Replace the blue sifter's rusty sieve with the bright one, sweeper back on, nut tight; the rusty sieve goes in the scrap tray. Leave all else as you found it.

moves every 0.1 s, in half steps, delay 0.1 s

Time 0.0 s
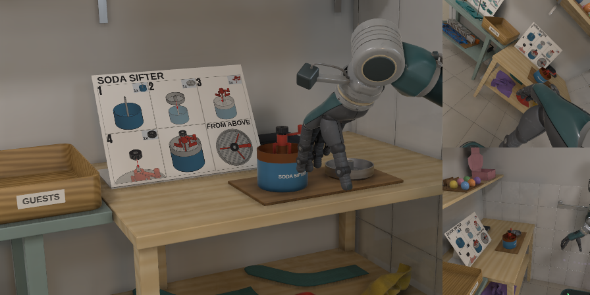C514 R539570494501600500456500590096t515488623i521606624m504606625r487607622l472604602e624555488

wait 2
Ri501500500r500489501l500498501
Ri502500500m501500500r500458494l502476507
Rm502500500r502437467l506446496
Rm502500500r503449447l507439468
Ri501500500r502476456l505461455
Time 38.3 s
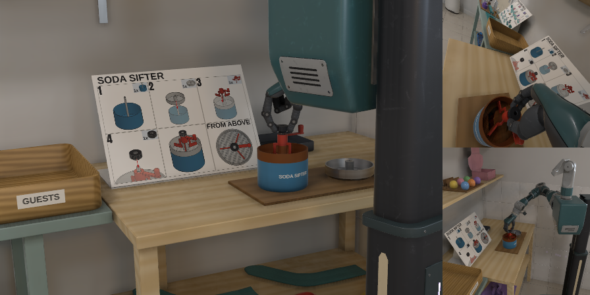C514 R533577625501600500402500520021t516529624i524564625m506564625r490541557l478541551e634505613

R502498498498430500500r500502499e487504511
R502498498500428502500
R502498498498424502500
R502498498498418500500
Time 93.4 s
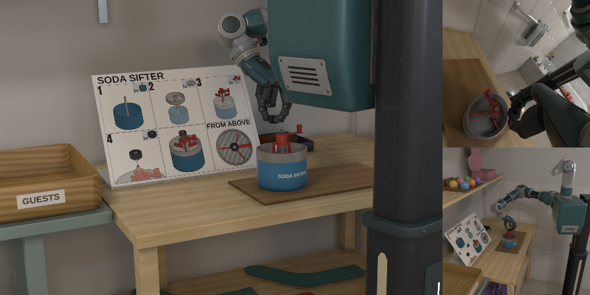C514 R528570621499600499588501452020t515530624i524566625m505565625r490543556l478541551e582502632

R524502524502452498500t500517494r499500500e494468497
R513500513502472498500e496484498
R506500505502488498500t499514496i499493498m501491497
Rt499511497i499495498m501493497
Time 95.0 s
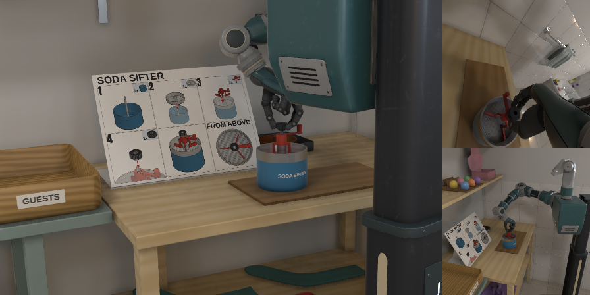C514 R532577625500600500597500475021t514529624i523566625m507565625r490543556l478541551e581501632

Rt502514496i499495499m499492498
Rt502516496i499494499
Rt502518494i499493498m499491497
R500506496500504500500
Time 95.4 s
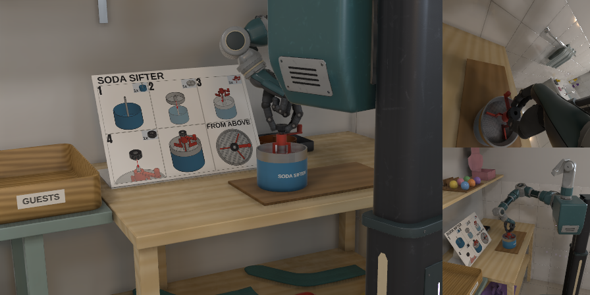C514 R532577625500600500597500475021t515530624i523566625m506565625r490543556l478541551e581501632

R500506496500526500500t502517495
R500504498500554500500e516506499
R500504498500586500500
R500504498500610500500t501516495e548514498
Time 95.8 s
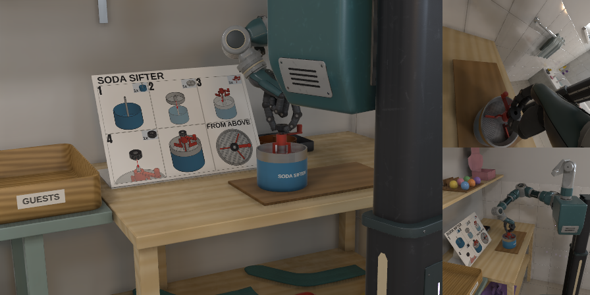C514 R532577625500600500583500444020t515530624i523566625m506565624r490543556l478541551e583502632

R502504498500622502500
R502504498500624502500e577512491
R502504498500624500500
R500504500500624500500e601508475
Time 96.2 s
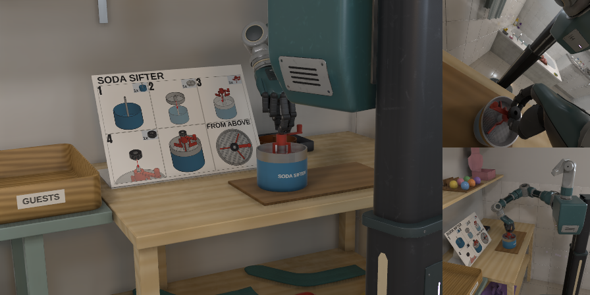C514 R532577626500600500512500401020t515530624i523566624m506565624r490543556l478541551e599504630

R502504498500624500500
R502504498500624502500e604502459
R502504498500624502500
R502504498500622502500t501515496i499494499m500492498
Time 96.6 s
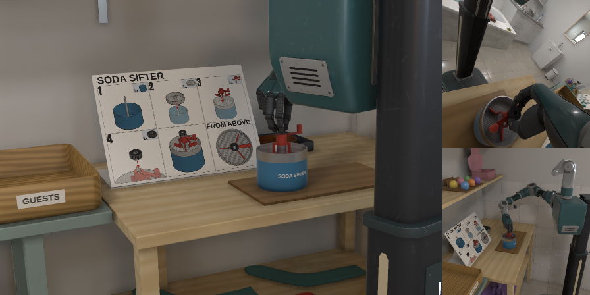C514 R532577626501600500432501426020t515530624i524566624m506565624r490543556l478541551e619505623

R500504498500606502500
R500504498500590502500
R500504498500582500500
R500504498500578500500
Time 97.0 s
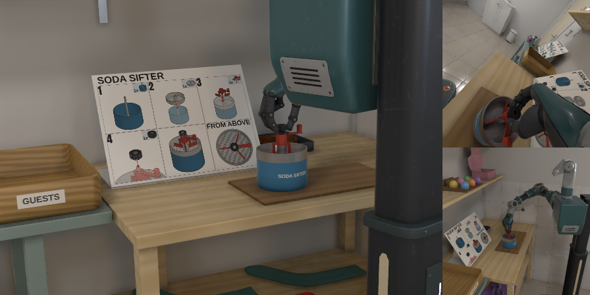C514 R532577626500600500401500485021t515530624i524566625m506565625r490543556l478541551e632506615

R500504498500574500500
R498504496500570500500
R498506496500572500500
R498506498500576500500
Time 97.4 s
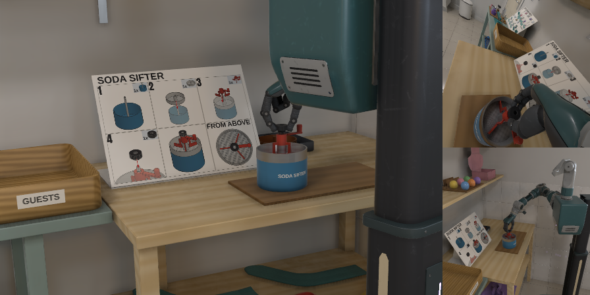C514 R532577625500600500406500535021t515530624i524566625m506565625r490543556l478541551e634507613

R498504498500580500500
R498504498500584500500
R498506498500596498500
R498506498500608498500
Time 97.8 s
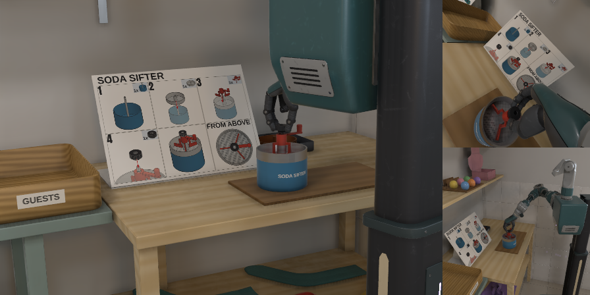C514 R532577625500600500442500582021t515530624i524565625m506565625r490543556l478541551e626508619

R498506498500618498500
R498506498500622498500e368516554
R498506498500624498500
R498506498500618498500e385508528
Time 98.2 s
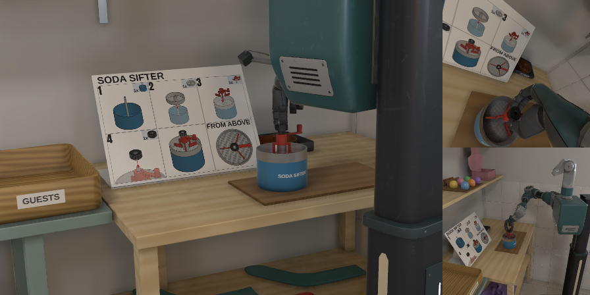C514 R532577625499600500522500598021t514529624i523565625m505565625r490543556l478541551e602511630

R498506496500598498500e410486518
R500504496500572498500t501511497i500496499m500494498e437468510
R500504496498540498500t501503500i500499500m500498500
R500504496498516498500t500499500i500501500m500501500
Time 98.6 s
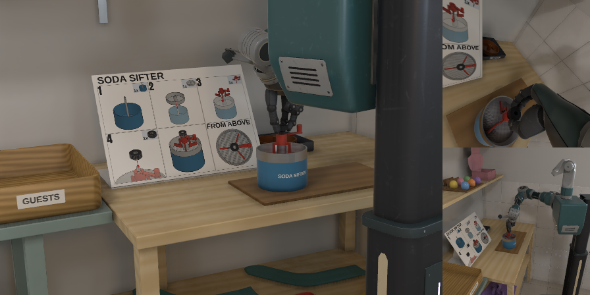C514 R532577625500600500568500573021t514529624i524565625m505565625r490543556l478541551e588508632

R500504496500502500500t500499500i499502500m500501500
R500504496500490500500t500498500m500502500
R500502496500468500500t500498500i500502500m500502500e508466497
R500498498500442500500t501494500i500505500m500505500r500499502l500499501
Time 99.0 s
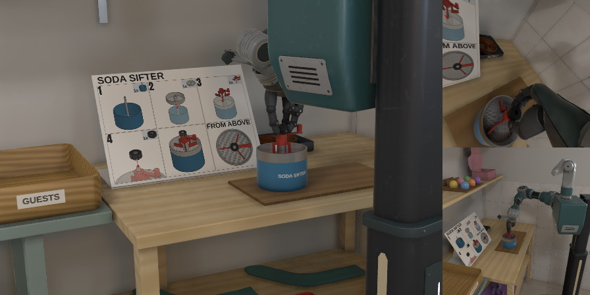C514 R532578625500600500562500579026t514527624i523568625m505567625r490543556l478541551e588506632

R502496498500412500500t501495500r500498504
R502498498500390500500i500502500m501503500r500499503l501498505
R502498498500380502500r500499506l501499504e628496466
R502498498500380502500
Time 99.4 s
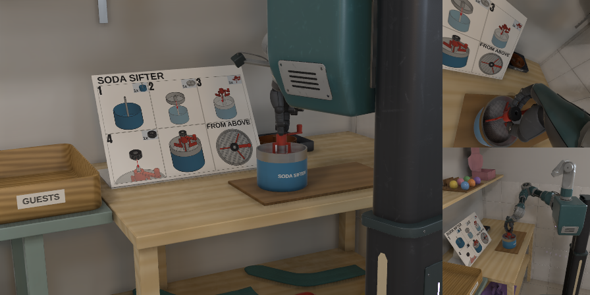C514 R532578625500600499495501600034t514522624i523571625m506571625r490541560l478539555e606502628

R500496498502384502500r500500504l500500502
R500500496502390502500i500501500r500500502l500500502
R500498498502404502500r500500502e590508444
R500498500500416502500l501500502
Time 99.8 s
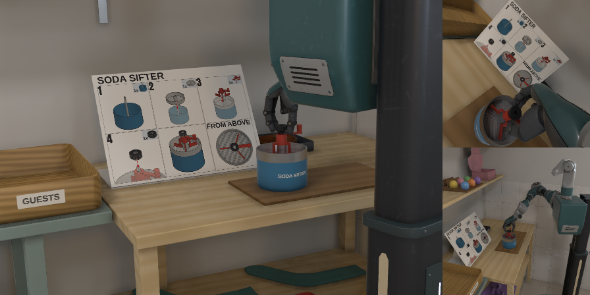C514 R533578625501600500427501568035t514522624i523572625m506571625r490541565l478539558e628504617

R498496500500424502500
R498498500500428504500r500499501
R500498500500432504500l500500501
R500498500500436502500
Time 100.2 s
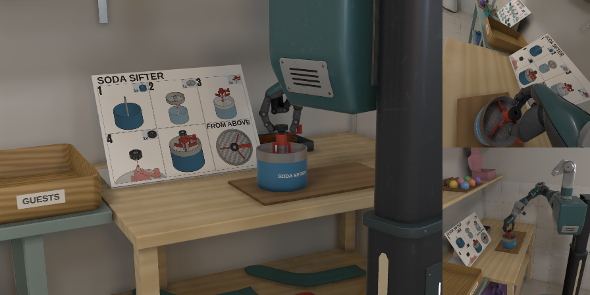C514 R532578625500600500403500523035t514522624i523572625m506571625r490540566l479539559e634504614

R500498500500436500500e493510507
R498500500500430500500
R498502496500422500500
R498498498502418502500
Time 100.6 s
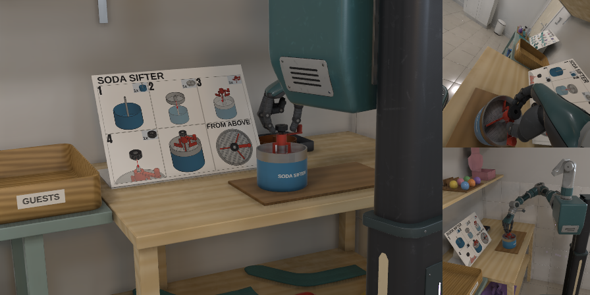C514 R532578626501600500403501474035t514522624i523572625m506571625r490540566l478539560e630505617

R498498496500404500500
R500498496500390500500
R498498496500380500500
R498498496500378500500e397502545
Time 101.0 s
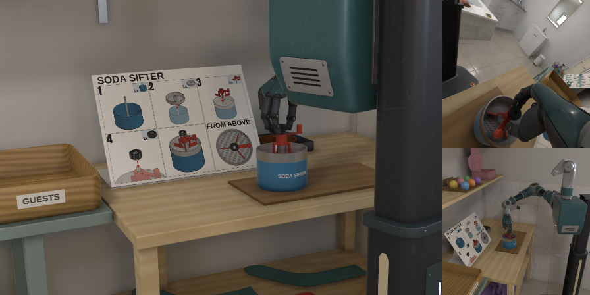C514 R532577626500600500446500416035t514522624i523572625m506571625r490540566l478539560e616505625

R498500496500376500500
R500500496500378498500e395492530
R500500496502378498500
R500498498502378498500
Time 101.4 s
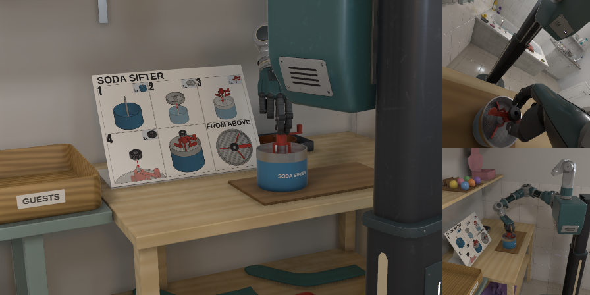C514 R532577625499600500529500404035t514522624i523572625m506571625r490540566l478539560e595504631

R502498496502376498500e425488509
R502498498502378498500t501502500m500498500
R500498498502396498500t501505500i500496500m500495500
R500500498502422498500e472488499
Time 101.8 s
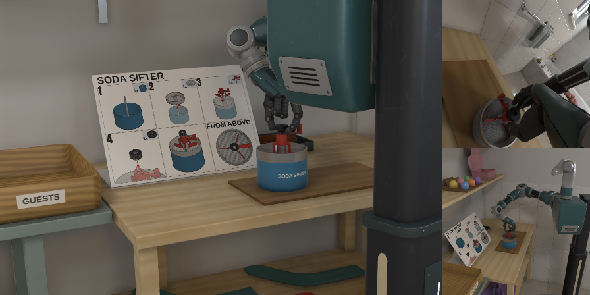C514 R532577625499600499590500456032t515524624i523571625m506570625r490540566l478539560e583503632

R502500498502454498500t500504500m500495500
Rt500504500i500496500m500495500
R500498498502496500500t500499500m500495500
Ri500496501m500499500
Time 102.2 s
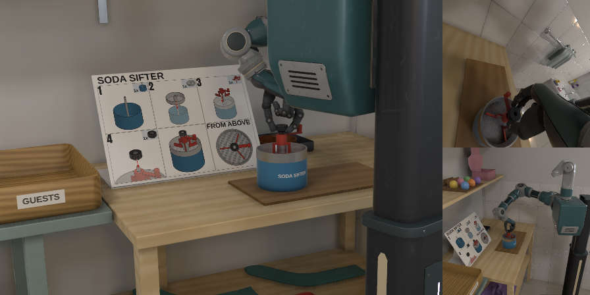C514 R532577625500600499597500475025t515526625i523566625m506565626r490540566l478539560e581501632

Ri500496501
Ri500495500m500501499
R498500498500502500500i500493500
R498500498500522500500t500504499i500497499m500497499
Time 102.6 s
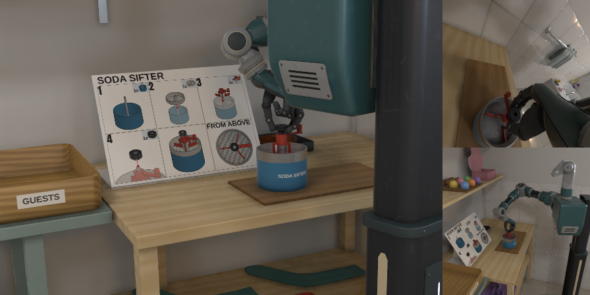C514 R532577625500600500597500475025t515524625i524563626m506565625r490540566l478539560e581501632

R498500498500548500500t500510498i499495498m500494499r500501498l500500498
R498500498500580500500t501516497i498492497m499492498r500500497l501500497e526512500
R500500498500606500500t502517496i498490497m499491497
R500500498500618500500t502514496r500500497l501501497e561514496
